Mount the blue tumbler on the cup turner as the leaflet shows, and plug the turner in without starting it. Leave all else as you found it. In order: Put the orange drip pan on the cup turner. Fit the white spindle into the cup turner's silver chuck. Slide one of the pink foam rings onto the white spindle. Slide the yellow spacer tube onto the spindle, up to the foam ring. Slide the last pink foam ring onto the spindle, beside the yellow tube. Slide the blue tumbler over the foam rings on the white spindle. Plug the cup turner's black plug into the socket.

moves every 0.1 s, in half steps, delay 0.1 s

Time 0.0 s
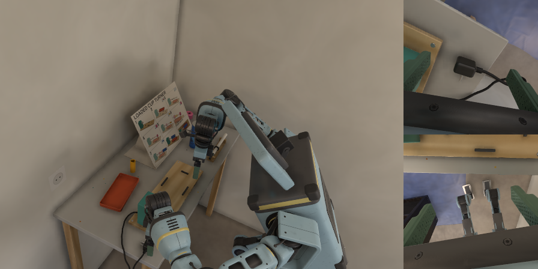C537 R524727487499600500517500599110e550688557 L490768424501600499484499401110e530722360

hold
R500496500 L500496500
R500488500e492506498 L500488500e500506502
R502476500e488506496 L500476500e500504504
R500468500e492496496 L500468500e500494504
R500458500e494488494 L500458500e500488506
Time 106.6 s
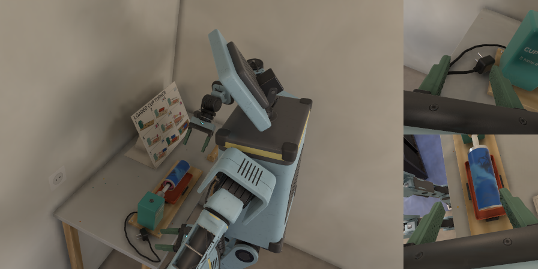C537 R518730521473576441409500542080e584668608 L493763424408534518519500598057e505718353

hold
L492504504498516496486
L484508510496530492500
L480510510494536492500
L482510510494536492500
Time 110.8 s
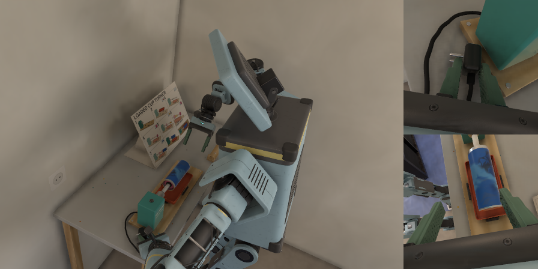C537 R518730521473576441409500542080e584668608 L478780437457555572585500552025e499695343

hold
L500500502
hold
L500500502502500502495
hold
hold
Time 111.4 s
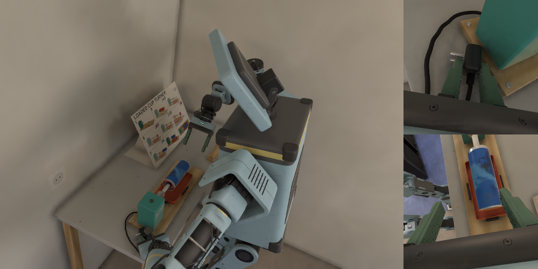C537 R518730521473576441409500542080e584668608 L478780436457554572586500552023e499695343

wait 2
Le508506496
Le514510494
Le516510494
L500500502500500500500e516508494
Le518510494
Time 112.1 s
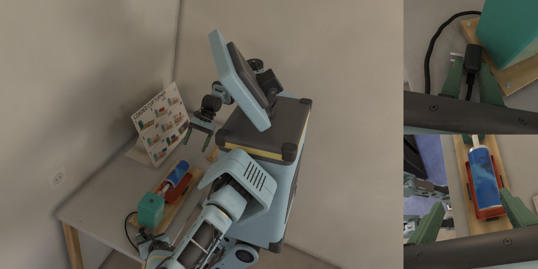C537 R518730521473576441409500542080e584668608 L478780436457555572586500552023e503696342

hold
Le518510494
hold
L500500502502500500500e520512494
Le522514494
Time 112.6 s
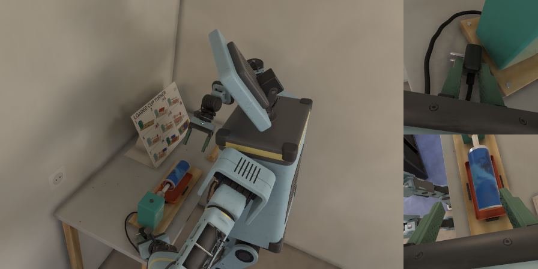C537 R518730521473576441409500542080e584668608 L478780436457555571586500552023e507698340

Le522512494
Le520512496
Le522512496
Le522514496
Le524514496
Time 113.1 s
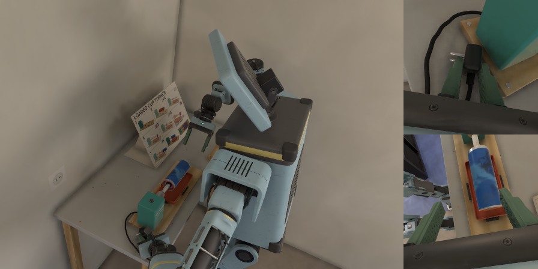C537 R518730521473576441409500542080e584668608 L478780437457555571586500552023e511701339

L500502500e524514496
Le526514495
Le526516497
Le526514497
L500496496502506500500
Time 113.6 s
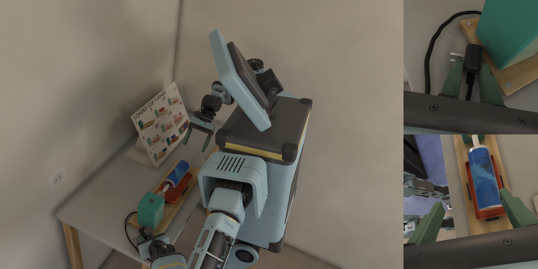C537 R518730521473576441409500542080e584668608 L478780437457555572586500552023e519704337

L500492490502512500500
L500490484500522502500
L500492480500532502500
L502496476500536500500
L503500474500536500500
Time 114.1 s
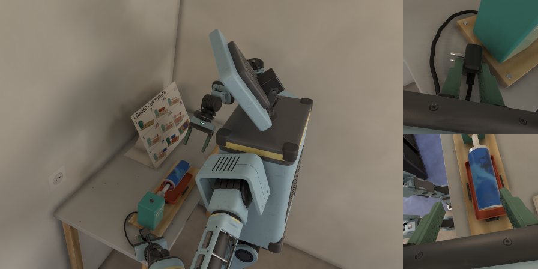C537 R518730521473576441409500542080e584668608 L478778433472555579594500534023e524702335

L502500476500538502500
L502500478502538500500
L500500478502536500500
L502504480500534500500
L502506488500530500500
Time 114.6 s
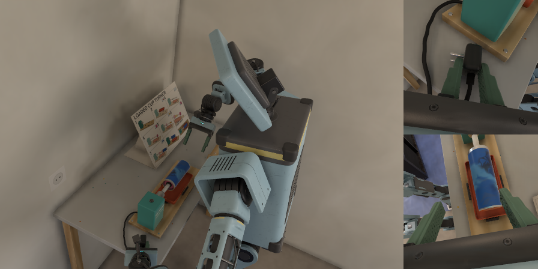C537 R518730521473576441409500542080e584668608 L479778426497554584600500503023e526706336

L500508496500526500500
L498506500500516500500
hold
L502500500
hold
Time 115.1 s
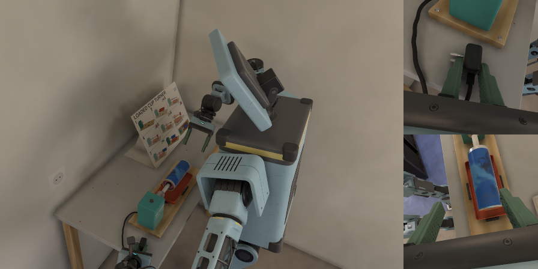C537 R518730521473576441409500542080e584668608 L479780425513554583599500484023e522709338

hold
L500500500500500500534
hold
hold
hold
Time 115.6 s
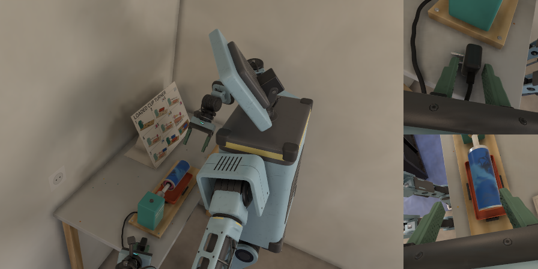C537 R518730521473576441409500542080e584668608 L479780425513554583599500485049e522709338

hold
hold
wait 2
L498480486
L495458474
L495438474
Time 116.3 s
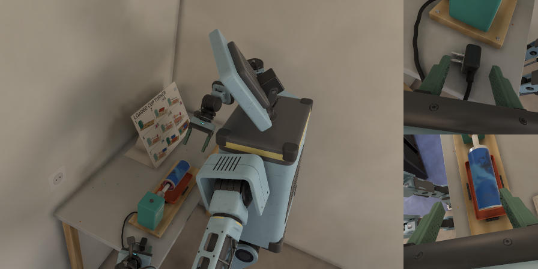C537 R518730521473576441409500542080e584668608 L478775422513554583599500485057e522704336

L498428480
L500426486
L500428488e524466484
L500438488e536494489
L500464490
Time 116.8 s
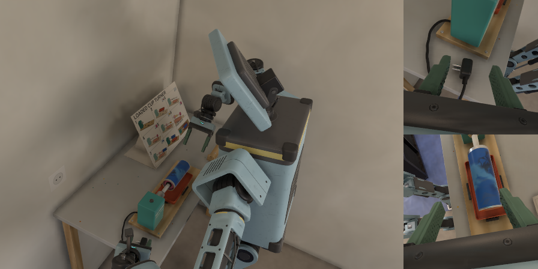C537 R518730521473576441409500542080e584668608 L478758418513554583599500484057e523691332

L500488496500500500500
hold
hold
hold
L500500502
L500502504
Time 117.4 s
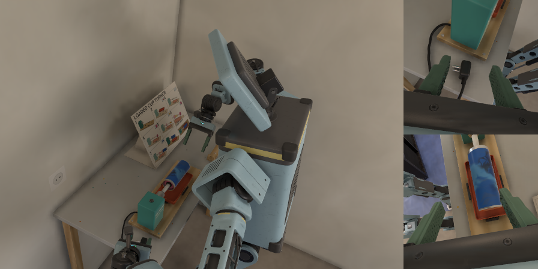C537 R518730521473576441409500542080e584668608 L478755417513554583599500484057e526691331

L500504510
L500504514
L502506518500498498500
L502506520e490506504
L502508524500498498500
